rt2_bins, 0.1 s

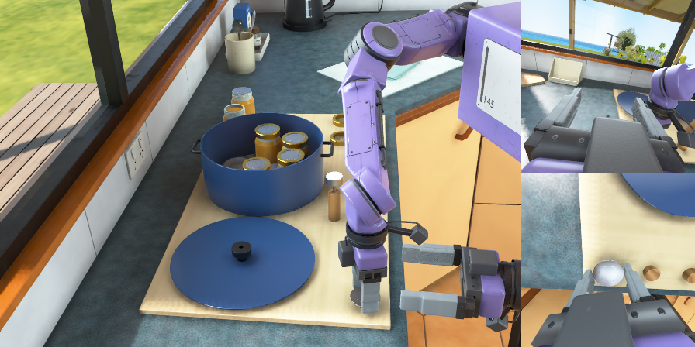R 484 126 38, 0 0 -100, -20 -98 0, 54. L 496 289 211, 87 -50 0, -50 -87 0, 94. Base. Camera 876 905 817, -23 -83 -51, -95 30 -6

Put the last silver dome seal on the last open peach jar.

0 128 128 134 128 128 128 139 128 128 128 128 128 128 0 128 128 128
